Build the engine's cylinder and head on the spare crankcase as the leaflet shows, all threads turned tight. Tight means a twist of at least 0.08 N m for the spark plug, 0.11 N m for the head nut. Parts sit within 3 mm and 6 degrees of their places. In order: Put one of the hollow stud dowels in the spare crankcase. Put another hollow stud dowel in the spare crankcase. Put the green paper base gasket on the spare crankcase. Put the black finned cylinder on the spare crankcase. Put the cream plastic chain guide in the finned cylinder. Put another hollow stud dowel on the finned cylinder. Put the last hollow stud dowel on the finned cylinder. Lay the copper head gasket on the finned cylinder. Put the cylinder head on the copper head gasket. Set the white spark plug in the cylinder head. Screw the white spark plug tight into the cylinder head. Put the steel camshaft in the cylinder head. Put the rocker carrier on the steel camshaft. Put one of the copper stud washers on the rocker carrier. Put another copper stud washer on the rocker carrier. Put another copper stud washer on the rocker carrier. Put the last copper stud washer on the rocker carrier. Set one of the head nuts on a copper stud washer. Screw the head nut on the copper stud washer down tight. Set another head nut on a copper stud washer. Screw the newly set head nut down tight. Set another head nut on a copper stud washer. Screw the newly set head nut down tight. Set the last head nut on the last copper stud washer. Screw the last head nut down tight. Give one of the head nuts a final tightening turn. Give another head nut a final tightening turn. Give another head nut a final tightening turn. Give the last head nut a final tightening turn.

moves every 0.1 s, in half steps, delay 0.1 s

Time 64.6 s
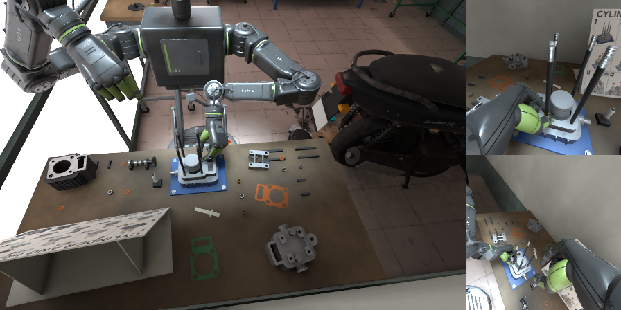C556 R441587354520597515566498425011t515528624i516564626m506543574r490540566l479539559e364595380 L476657355453580464440501580000t522465624i518447624m506456565r490458558l478459553e559614397

L498500501t499501500i499498500m500500501l500500501e502486499
L500492497t497506501i495497500m500500501
Lt500507501i498497500
L504494505t500504500
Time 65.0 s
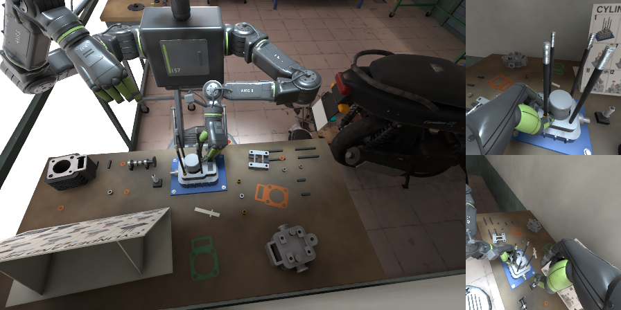C556 R441588353520597515566498425011t515528624i516564626m506543574r490540566l479539559e363595380 L475657355453582467441499581002t522467624i520445624m506456566r490458558l478459553e558612396

L501490504t500501500
L497486502i500498500
L497484502t497499500i499497500m500500504r500500502l501501502
L497486502t495500500i498496500m500500506r500499504l501501504
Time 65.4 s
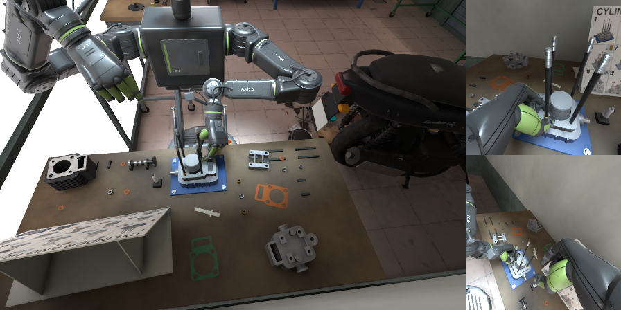C556 R441587354520597515566498425011t515528624i516564626m506543574r490540566l479539559e364595380 L476655355453582467441499581006t522470624i519442625m506456566r490458558l478459554e558611396

L498488501t494500500i497496501m500500506r500502506l500500503
Lt496500500m500500504l500500503
Lr500500502
Lt499500500i499500500m500500502r500500502
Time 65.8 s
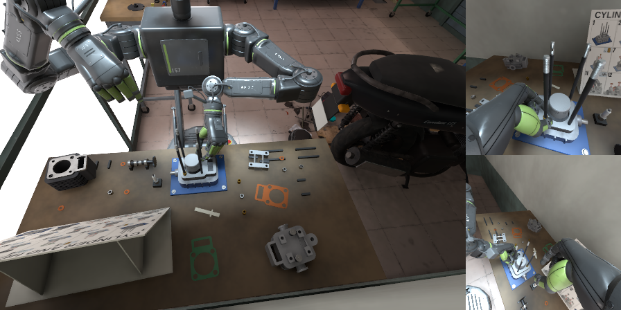C556 R441587354520597515566498425011t515528624i516564626m506543574r490540566l479539559e363595380 L475653355453582467441499581008t516470624i516437626m506456573r490459564l478460558e558610396

hold
Ll500501501
Lr500501501
hold
Ll501500501
L500496503t499502500i499497500
L500488503
L500476503i500498500
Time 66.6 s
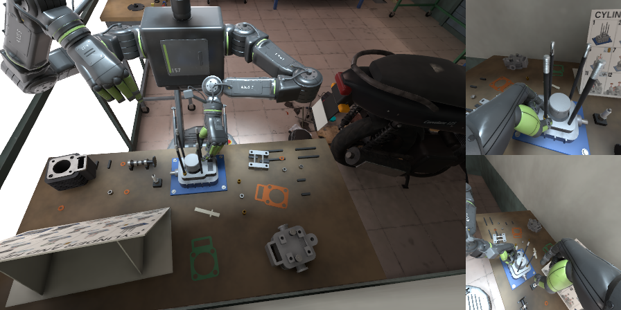C556 R441587354520597515566498425011t515528624i516564626m506543574r490540566l479539559e363595380 L475653355453582467441499581010t515471624i515436626m506456574r490460566l479461560e558610396

L500454503e504470502
L501432502e501454504
L500416503
L500404503
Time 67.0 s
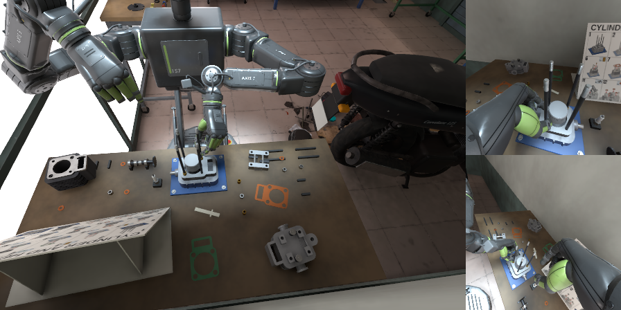C556 R441587354520597515566498425011t515528624i516564626m506543574r490540566l479539559e364595380 L475642355453582467441499581011t515472624i515435626m506456574r490460566l479461560e558604397

L500400503
L500402503e497444510
L500414503
L500426503
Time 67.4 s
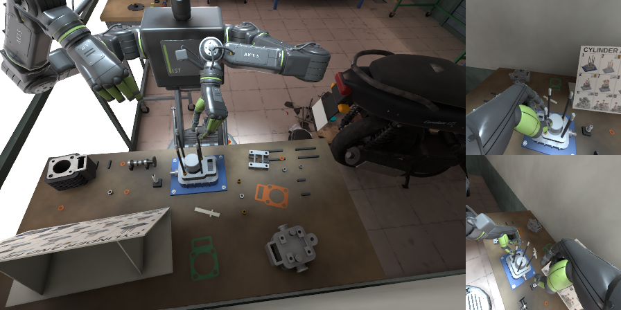C556 R441587354520597515566498425011t515528624i516564626m506543574r490540566l479539559e364595380 L475621355454582467441499581011t515472624i515435626m506456574r490460566l479461560e557593398

L500446503
L501460502
L501478502
hold
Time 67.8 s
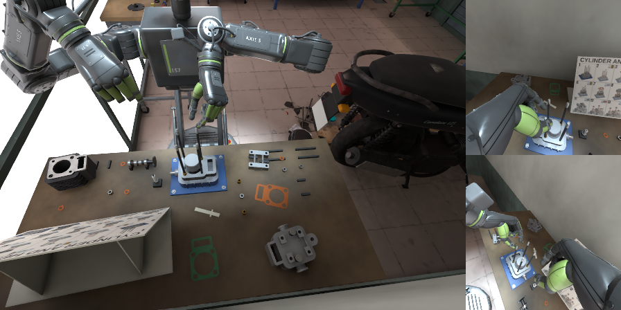C556 R441587354520597515566498425011t515528624i516564626m506543574r490540566l479539559e363595380 L475611355454582467441499581011t515472624i515435626m506456574r490460566l479461560e556587399

hold
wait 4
L500500503
hold
hold
